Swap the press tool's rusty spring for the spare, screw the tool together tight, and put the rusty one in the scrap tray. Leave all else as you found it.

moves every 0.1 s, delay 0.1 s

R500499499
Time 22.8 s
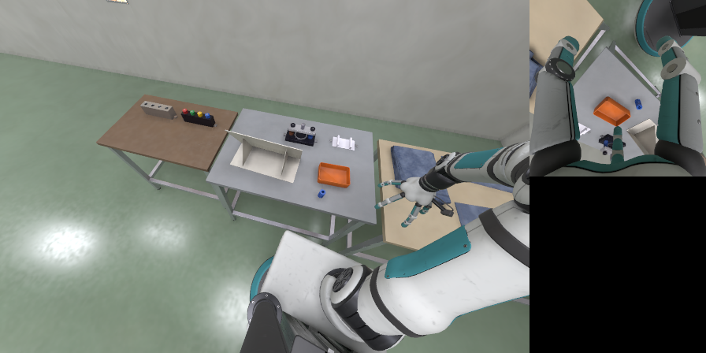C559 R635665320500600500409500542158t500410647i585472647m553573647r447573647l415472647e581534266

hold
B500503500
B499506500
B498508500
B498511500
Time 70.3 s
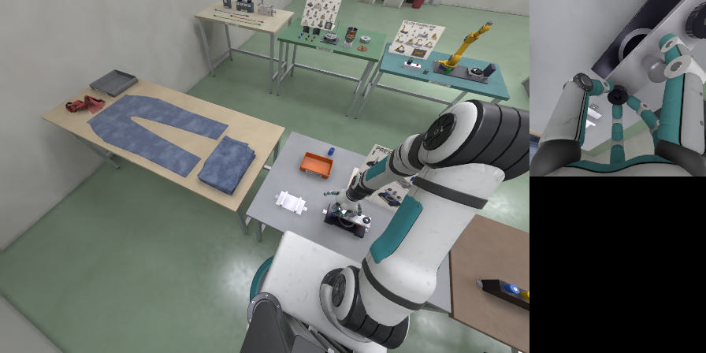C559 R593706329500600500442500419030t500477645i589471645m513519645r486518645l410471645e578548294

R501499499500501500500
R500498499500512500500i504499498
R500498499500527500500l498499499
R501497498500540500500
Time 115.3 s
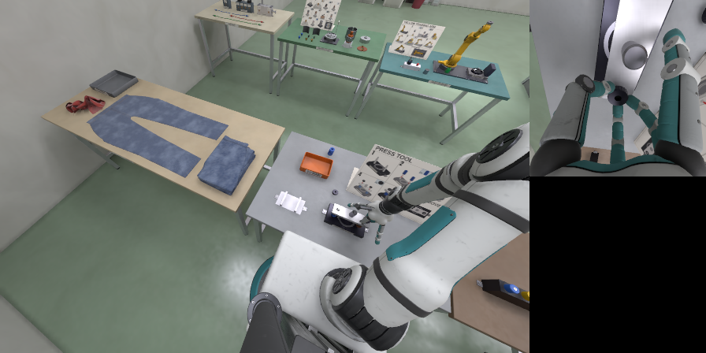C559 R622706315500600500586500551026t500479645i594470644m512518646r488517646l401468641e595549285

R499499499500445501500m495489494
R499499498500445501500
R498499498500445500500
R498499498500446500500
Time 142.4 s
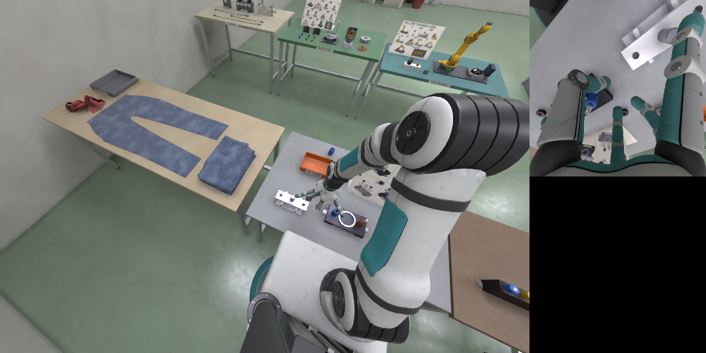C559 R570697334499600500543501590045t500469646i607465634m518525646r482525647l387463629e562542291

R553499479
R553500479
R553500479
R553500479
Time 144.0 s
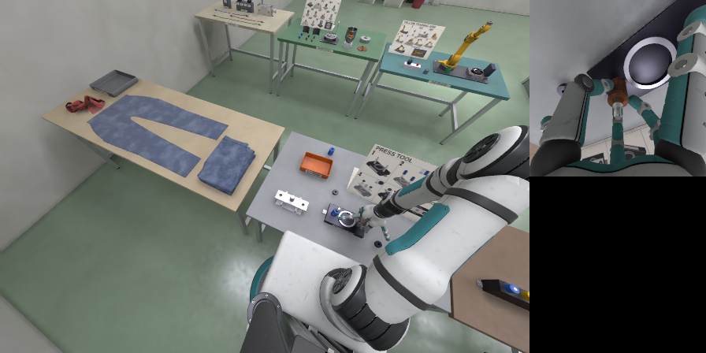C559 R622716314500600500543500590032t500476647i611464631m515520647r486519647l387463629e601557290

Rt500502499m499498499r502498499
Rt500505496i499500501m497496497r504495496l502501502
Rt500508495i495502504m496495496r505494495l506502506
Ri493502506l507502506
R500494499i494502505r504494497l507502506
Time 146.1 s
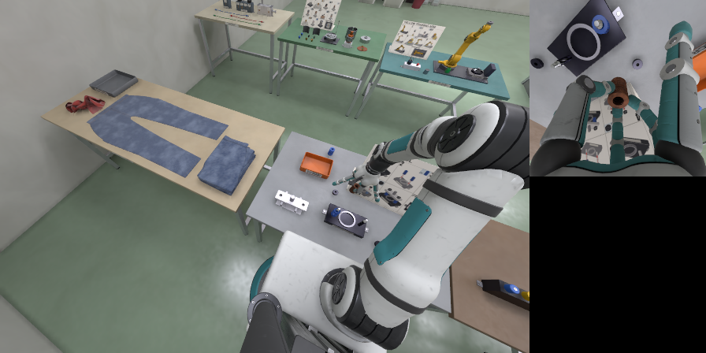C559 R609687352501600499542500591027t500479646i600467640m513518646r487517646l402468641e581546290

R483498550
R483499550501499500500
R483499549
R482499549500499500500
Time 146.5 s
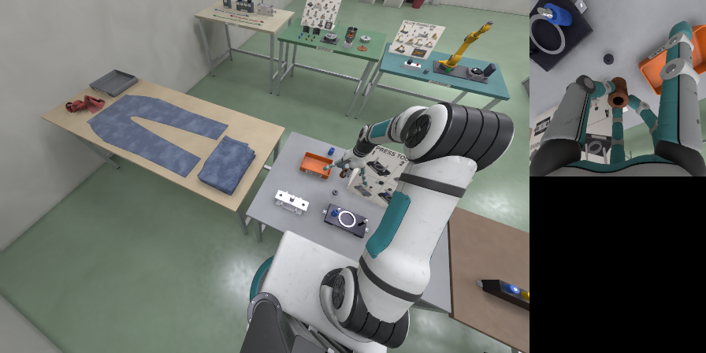C559 R601687373500600499541500591027t500479646i600467640m513518646r487517646l402468641e577554301

R483498549
R483500549501499500500
R484505546
R488521533501499501500
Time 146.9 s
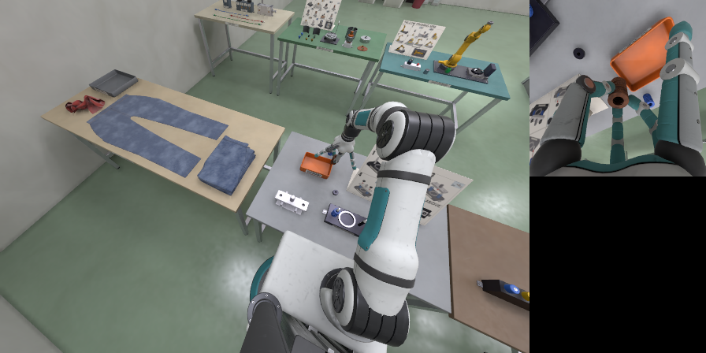C559 R594687395500600499540501592027t500479646i600467640m513518646r487517646l402468641e574565311

R493535519
R498539507501499500500
R500533500
R501523497
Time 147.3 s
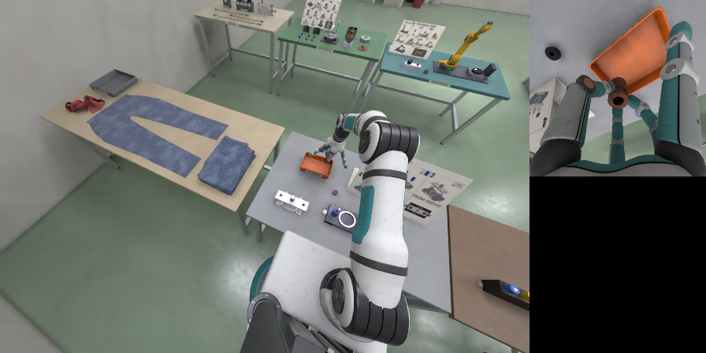C559 R591701402500600499539501592027t500479646i600467640m513518646r487517646l402468641e573580319

R501514498
R500506499
R500501499
hold
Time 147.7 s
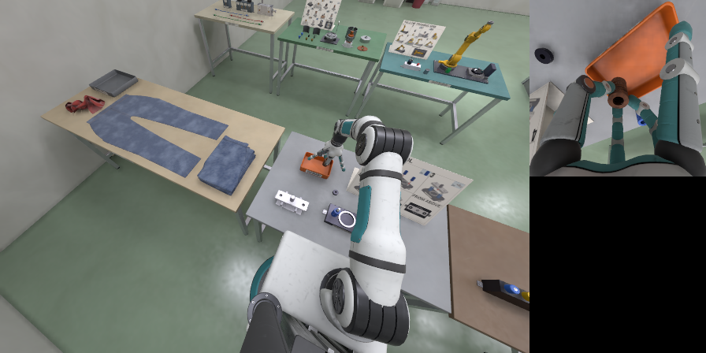C559 R591707402500600500539500592027t500479646i600467640m513518646r487517646l402468641e573584321

hold
R502502500
R502507502
R502515501r508492495
R501521500
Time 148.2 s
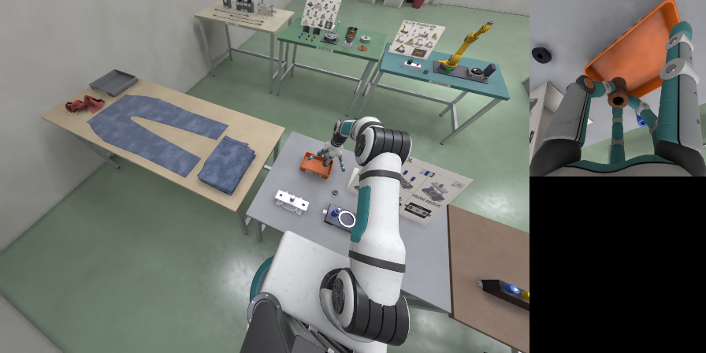C559 R591709403500600500539500592027t500479646i600467640m513518646r487517646l402468641e574586322

R500523499
R500520499
R500514499
R501510498
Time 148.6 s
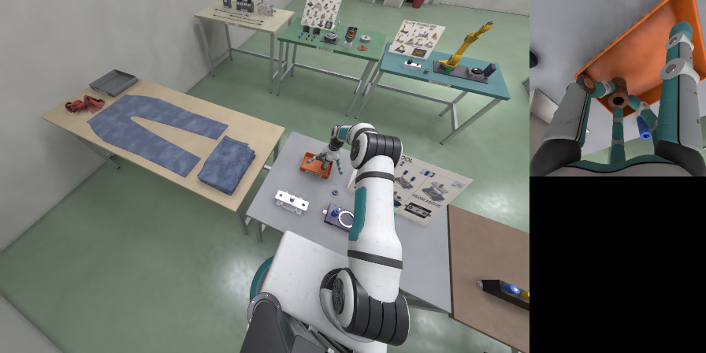C559 R591718403500600499539501592027t500479646i600467640m513518646r488518646l402468641e574594324

hold
hold
hold
R500500498t500505498m497496498r504495498l499500500
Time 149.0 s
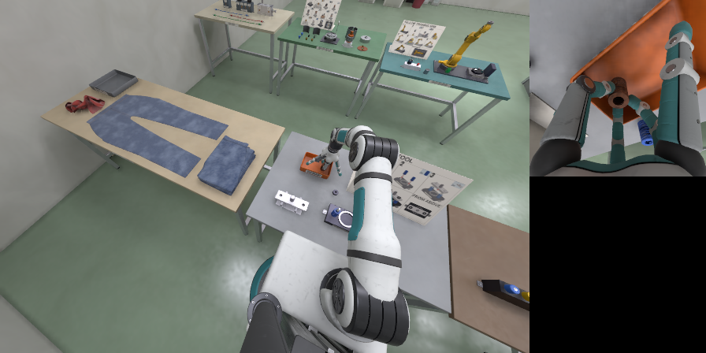C559 R591721403500600500539500592027t500479646i600467640m513518646r488518646l402468641e574596324

Rt500499500m500499500r500499500
Rm500501500r500501500
Rm500501500r500501500
Rt500500499m500501500r500501500l501500501
Rt500499500m501501500r499501500
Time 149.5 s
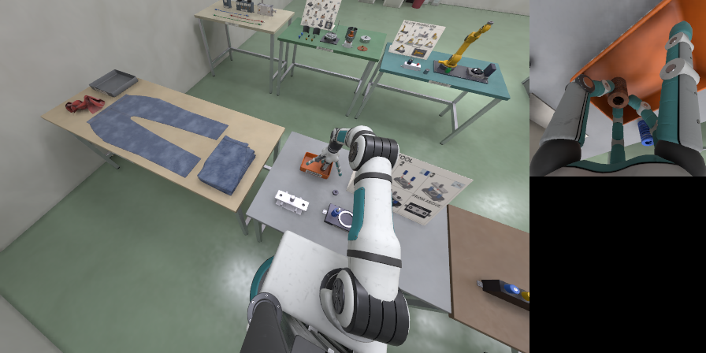C559 R591722403500600500539500592030t500478646i600467640m514519646r487519647l401468641e574596325

Rt500495500i501500499m503504500r497504500l500499500
R500498499t500492500i506498495m504506499r495506499l493497494
R500493499t500493500i505498496m503505500l494498495
R500486499i512496490l489497491
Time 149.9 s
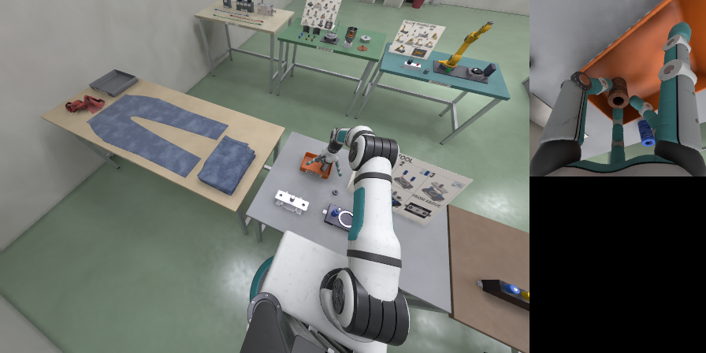C559 R591721403500600500539500592041t500472646i600467640m517523646r484523646l400467640e574596324

R501476499
R501467499r500500501l492497493
R501459501500501500500i505499496l495498496
R502455504500502500500l496499496
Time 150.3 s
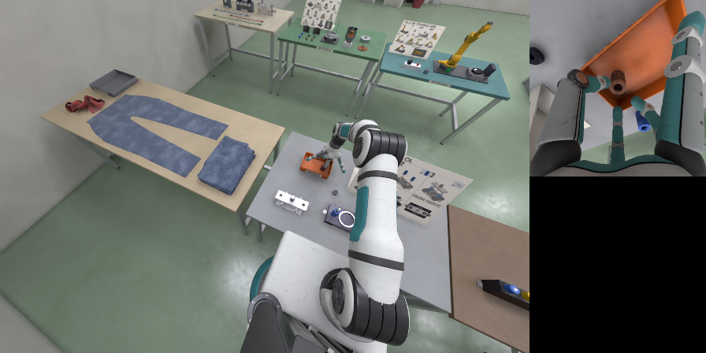C559 R591711403500600500539500592046t500469646i608465634m518525646r482525647l394466636e574589323

R505462513500503500500i504499496
R508475520500503500500i504499496l496499497
R507489520l497499497
R505496514500501500500i502499498
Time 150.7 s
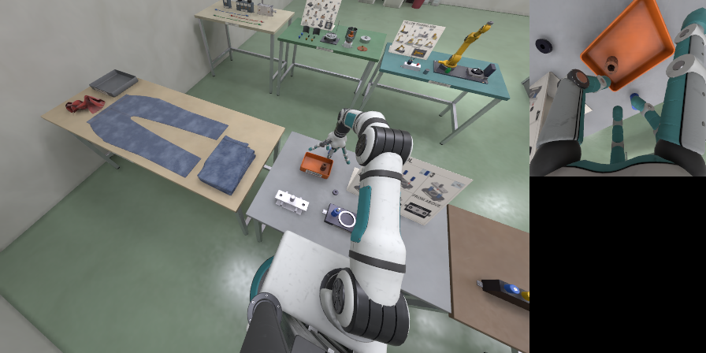C559 R594697410500600500542500591046t500469646i610465632m518525646r482525647l393465635e574585322

R503498506l496499497
Rl496499497
Ri504499496
Rl496499497
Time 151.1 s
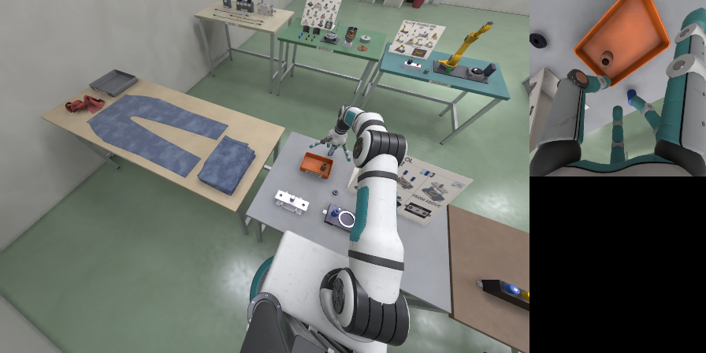C559 R594697413500600500543500590046t500469646i609464632m518525646r482525647l391465633e574590323

R500499499l496498496 B501500500
Rl497499497 B506499500
B516497500
B526495500
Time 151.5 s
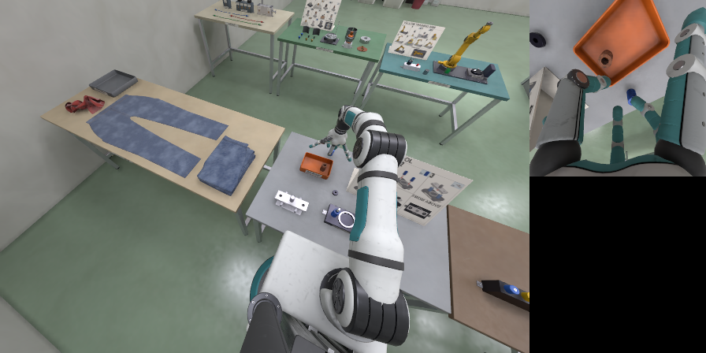C559 R595696414500600500543500590046t500469646i610464632m518525646r482525647l389464631e574590323

Rl498499498 B534494500
B538493500
B538493500
Rl499500499 B534494500
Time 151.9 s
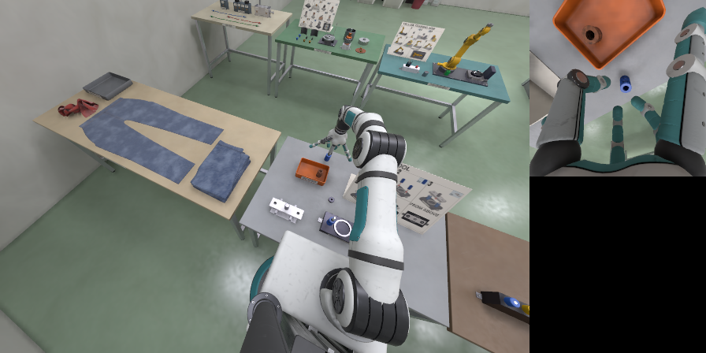C559 R594697413500600500543500590046t500469646i610464632m518525646r482525647l387463629e573590321

B527495500
B516497500
hold
hold
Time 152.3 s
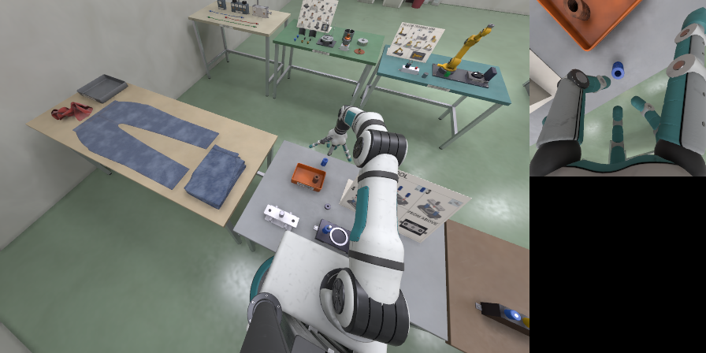C559 R594697412500600500543500590046t500469646i610464632m518525646r482525647l388464631e573589321

Rl498499498
hold
hold
hold
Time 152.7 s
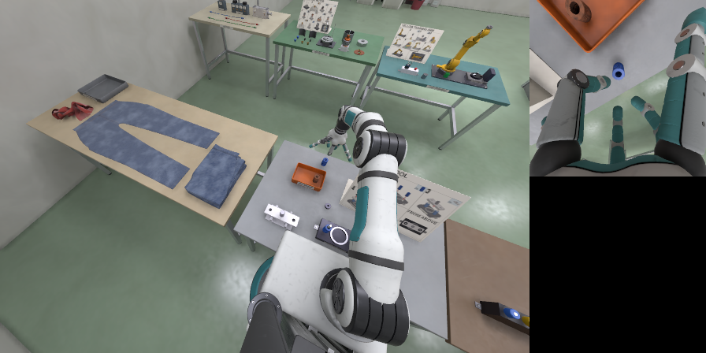C559 R594697413500600500543500590046t500469646i610464632m518525646r482525647l387463629e574589323

hold
hold
R501503498
R501509499
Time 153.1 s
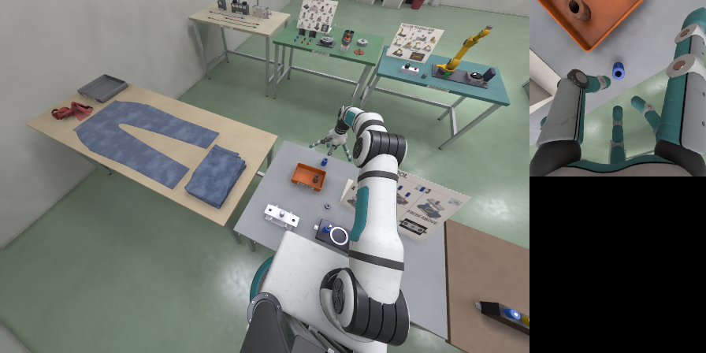C559 R594697413500600500543500590046t500469646i610464632m518525646r482525647l387463629e574590323

R501518499
R500524499
R500528498
R501526498
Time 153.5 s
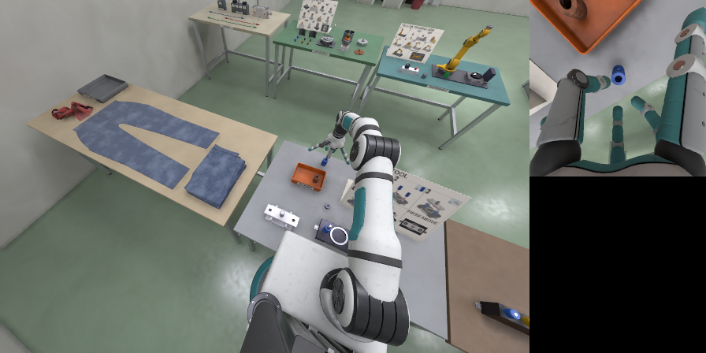C559 R594706413500600500543500590046t500469646i610464632m518525646r482525647l387463629e575595324

R501520498
R500513499
R500506499
hold
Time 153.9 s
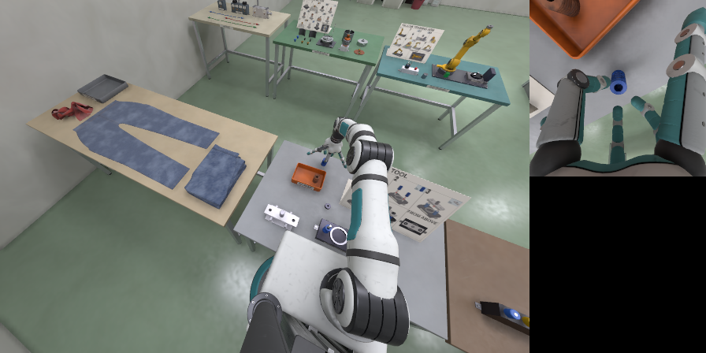C559 R594714413500600500543500590046t500469646i610464632m518525646r482525647l387463629e575601325

hold
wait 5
R501503498
R501508499
R500513499
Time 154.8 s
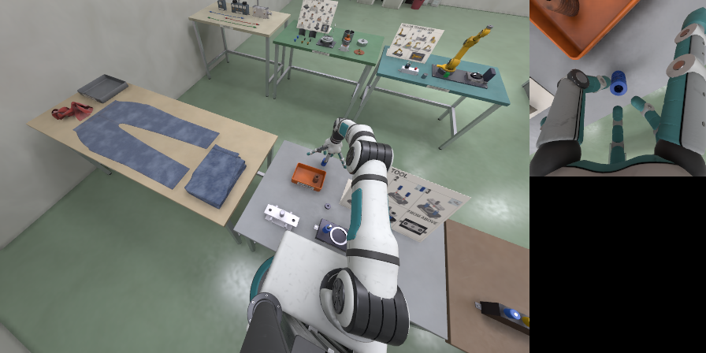C559 R595715413500600500543500590046t500469646i610464632m518525646r482525647l387463629e575602326

R500516499500501500500i503499497m500499501r502498500
R500514499t500504501m497496501r503495500
R501510499t500507500m495494500r503495499
Rt500510500m496495499r504495499
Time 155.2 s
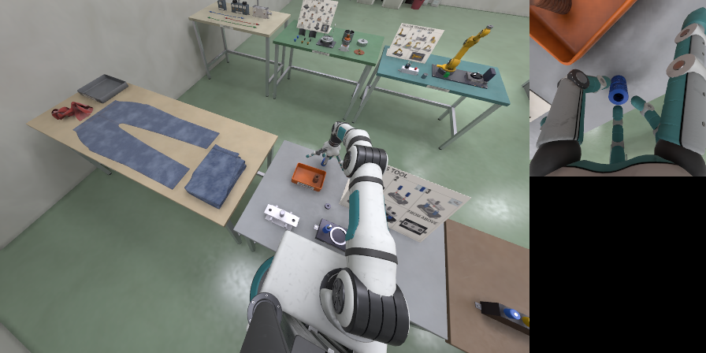C559 R595721413500600499544500590043t500470646i610464632m518524647r483523647l387463629e575608326

R500501498t500505500m496495500r504495500
Rt500504500m497496500
Rt500502499m498497499r501498499l501500501
Rt500507496i499500500m497495496r503496496l503501503
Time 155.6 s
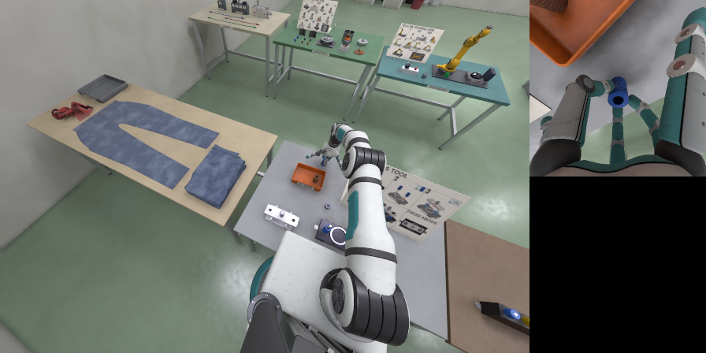C559 R595722413500600500544500590029t500478647i610464632m513519647r487518647l387463629e575610326

Rt500510494i496501503m495492494r505493494l507502506
R501497498i494502505m495493495l508503507
R501492498t500510495i496501503m494492496r505493496
R501485499i498501502l506502505
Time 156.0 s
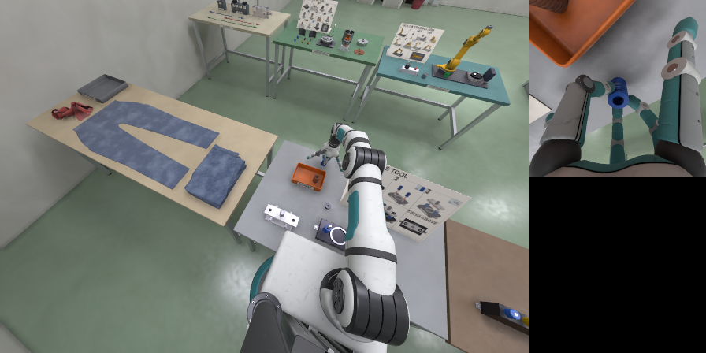C559 R595722413500600500544500590027t500479645i602467638m513518646r487517645l394465635e575609326

R500476499i499500501l506502505
R500466499r506493496l506502504
R500455498t500511495i499500500m494491495l503501502
R500448497l502500501
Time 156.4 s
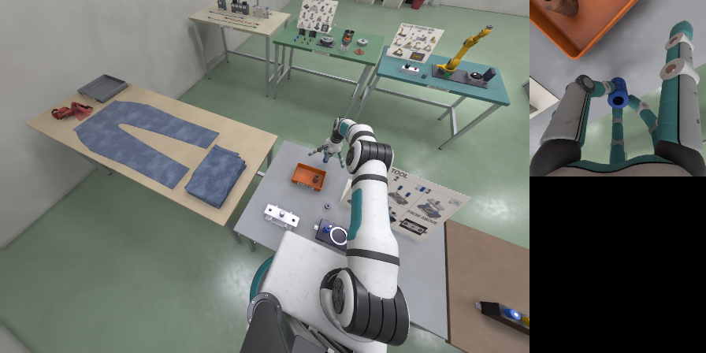C559 R594711413500600500544500590027t500479645i600467640m513518646r487517645l401468640e575602325

R496445494r506492496l503501502
R490450488
R478465476
R467482465
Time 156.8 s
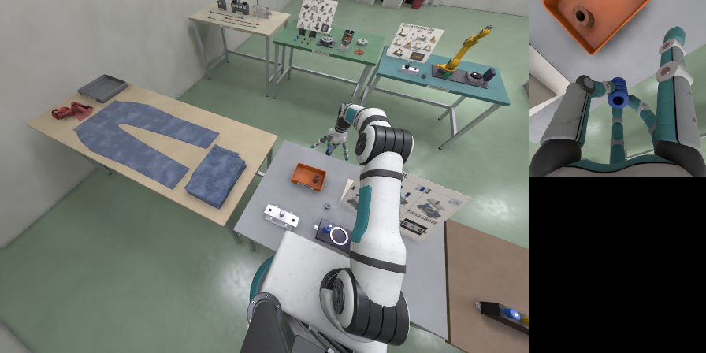C559 R591690410500600500544499590027t500479646i595469643m513518646r487517646l403469642e573584321

R463493458
R467497456
R484499452
R502499449
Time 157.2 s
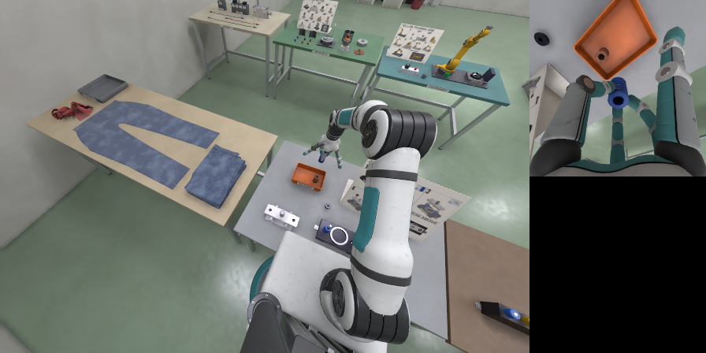C559 R577688393501600500543499590027t500479646i595469643m513518646r487517646l404469642e567565313

R519498448
R527498450
R531498452
R531499452
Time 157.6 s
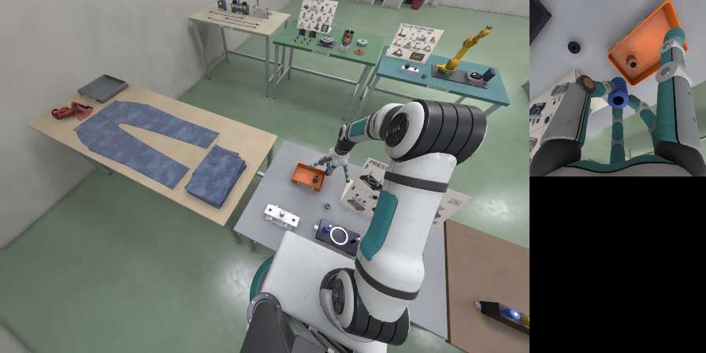C559 R585688372500600500544500590027t500479646i595469643m513518646r487517646l404469642e569553303

R531499452
R531499452
R532498452
R531499452
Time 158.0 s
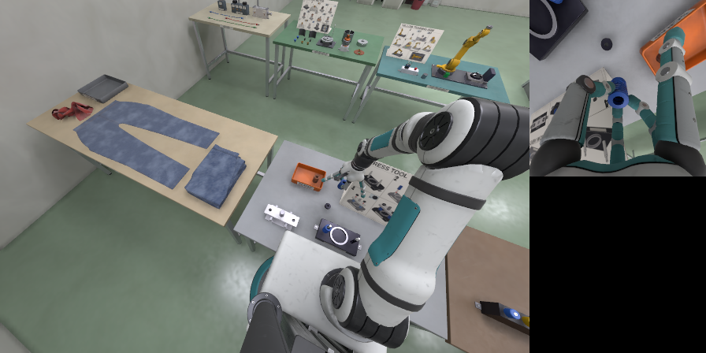C559 R599688352500600500543500590027t500479646i595469643m513518646r487517646l404469642e575546293

R531499452
R531499452
R531499453
R530499455
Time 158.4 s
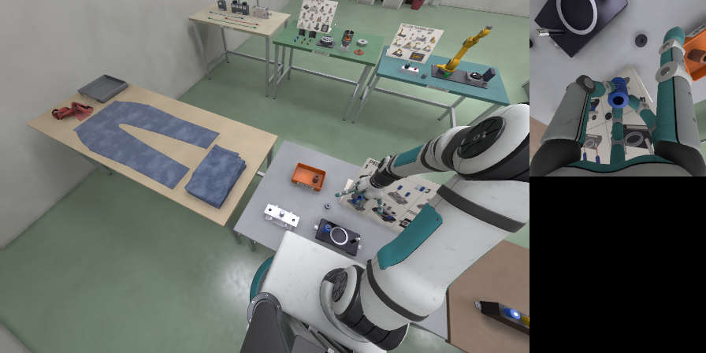C559 R612688332500600500543500590027t500479646i595469643m513518646r487517646l404469642e581542284

R525499461
R520498468
R514499477
R510499485
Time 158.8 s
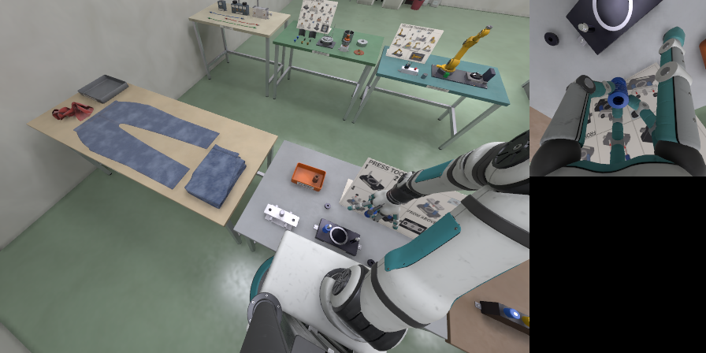C559 R622688317500600500543500590027t500479646i595469643m513518646r487517646l404469642e585539276

R505499493500499500500
hold
hold
hold
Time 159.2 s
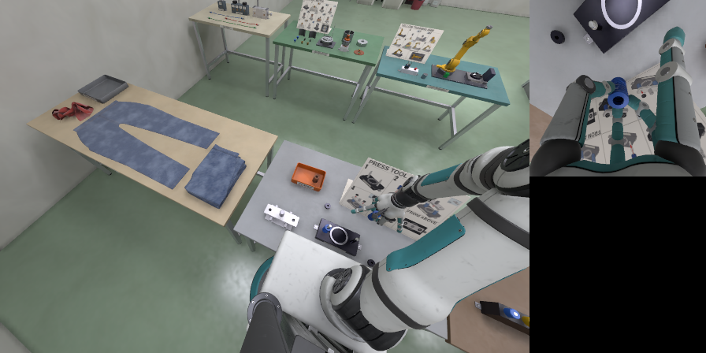C559 R624688315500600500543500590027t500479646i595469643m513518646r487517646l404469642e587539274

R499499498
B499500500
B491502500
B476505500
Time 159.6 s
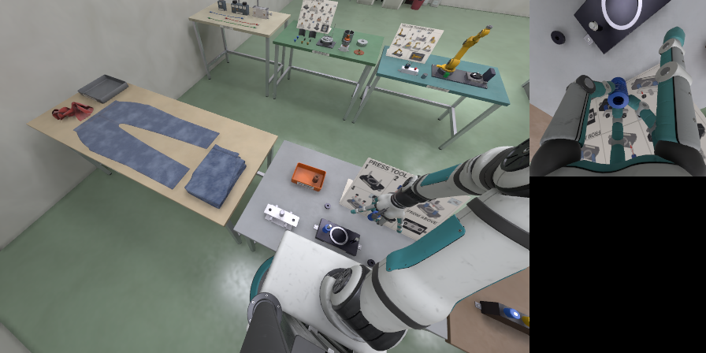C559 R623688315500600500543500590027t500479646i595469643m513518646r487517646l404469642e587539274

B460507500
B451509500
Rm493491495r507493496 B451509500
B459508500
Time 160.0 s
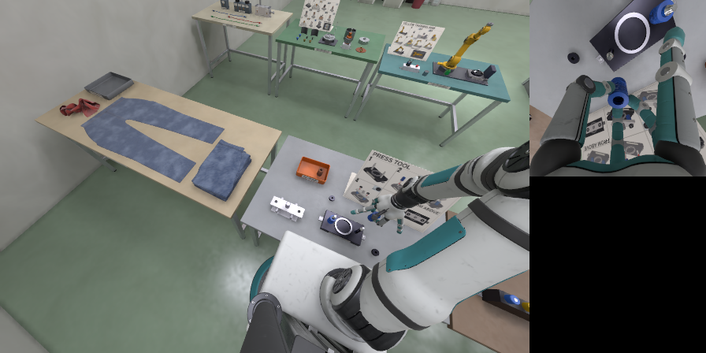C559 R623687314500600500543500590027t500479646i595469643m513518646r487517646l404469642e588539276

B474505500
B490502500
hold
hold
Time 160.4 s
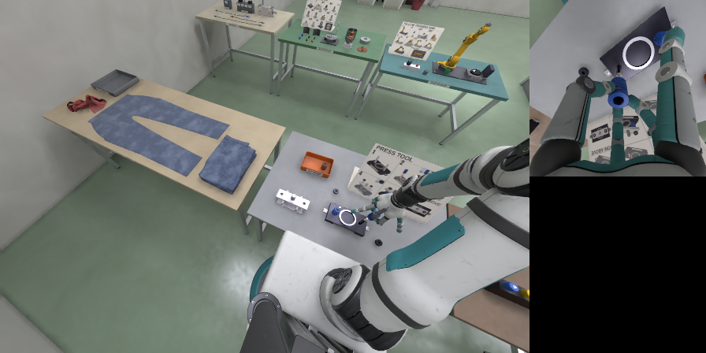C559 R624688316500600500543500590027t500480646i595469643m513518646r488517646l404469642e588539276

hold
hold
R498503497
R498508499
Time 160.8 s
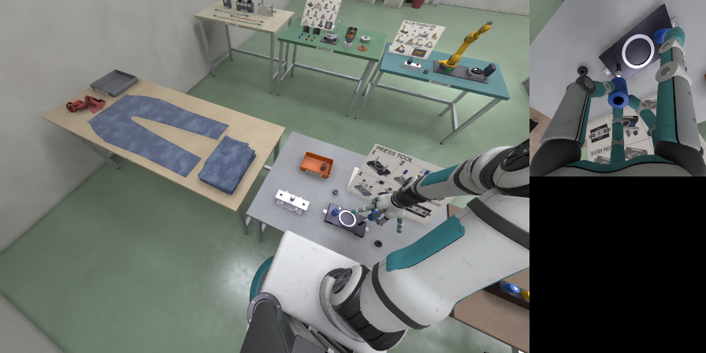C559 R623688315500600500543500590027t500480646i595469643m513518646r488517646l404469642e587539274

R499511500
R499511500
R499507499
hold
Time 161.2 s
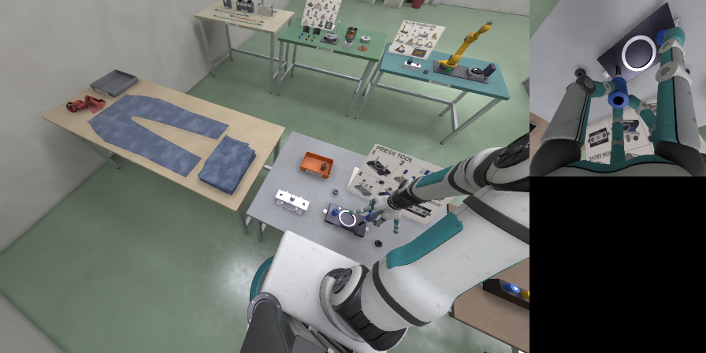C559 R623693315500600500543500590027t500480646i595469643m513518646r488517646l404469642e589541277

hold
R501502499
R501507499
R501510499
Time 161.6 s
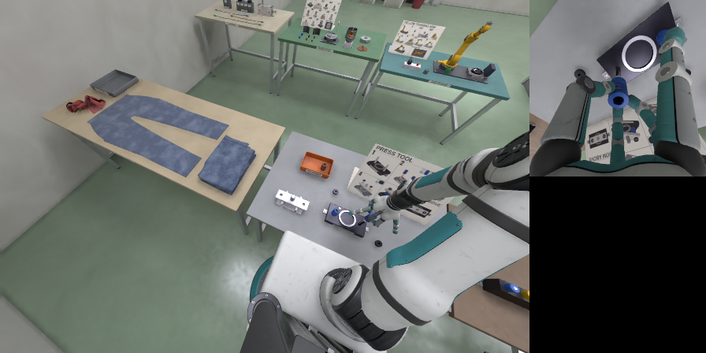C559 R623694315500600500543500590027t500480646i595469643m513518646r488517646l404469642e590542278

R500510499
R500510499
R500511499
R500514499
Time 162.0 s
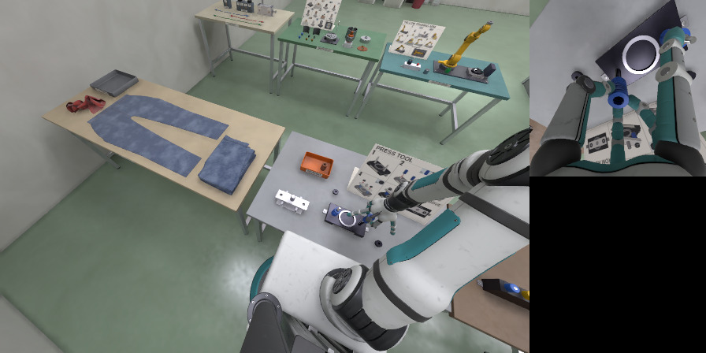C559 R623699315500600500543500590027t500480646i595469643m513518646r488517646l404469642e592545281

R500516499
R500519499
R500521499
R500522499
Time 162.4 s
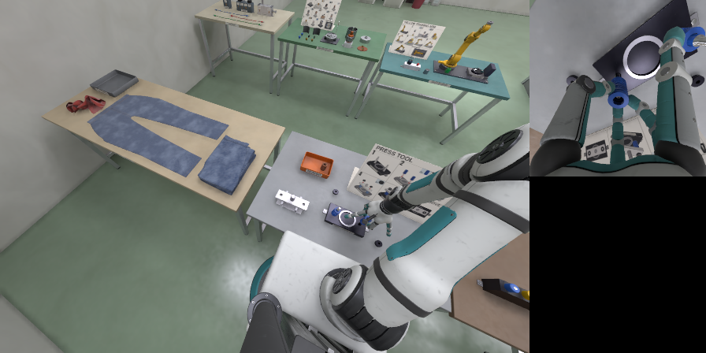C559 R623707315500600500543500590027t500480646i595469643m513518646r488517646l404469642e596550285

R500520499t500510495m493490494r506492495
R499516499
R499511499
hold
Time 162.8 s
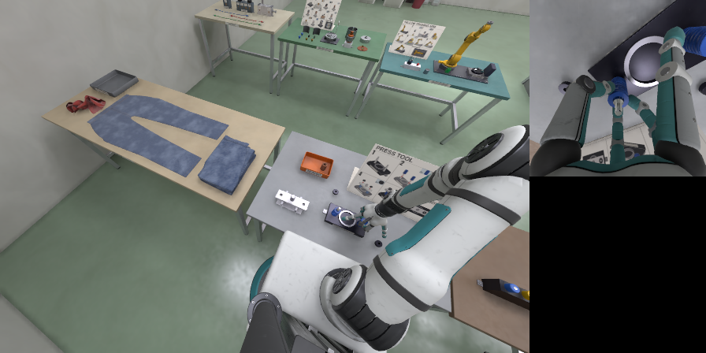C559 R623715315500600500543500590026t500479646i595469643m513518646r487517646l404469642e600556289

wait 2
R500499499
hold
R500500499
hold
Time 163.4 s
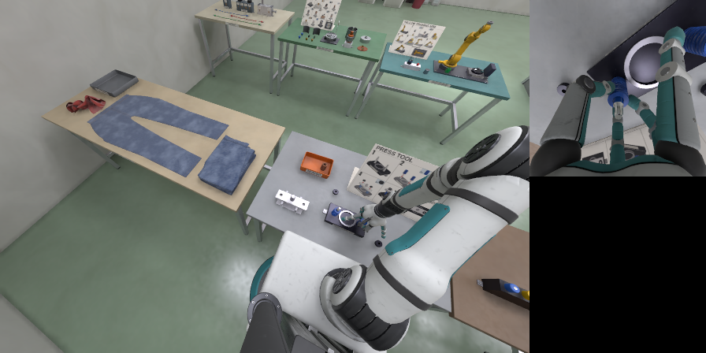C559 R623716315500600500543500590026t500479646i595469643m513518646r487517646l404469642e601557290

R500499500
hold
hold
R500500499t500508496i504499498m494493496r504494497
Rt500503499i501500499m498498499r502498499
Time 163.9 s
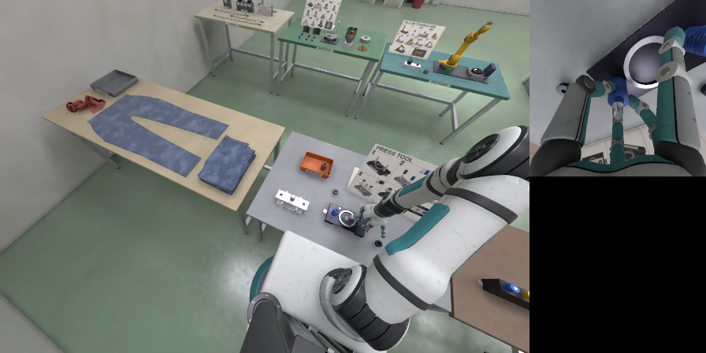C559 R623716315500600500543500590026t500479646i595469643m513518646r487517646l404469642e601557290

Rt500499500i499500500m501500500r500501500
Rm501500500
Rt500499500i497501502m501500500r500501500
Ri499500501m500501500r499501500
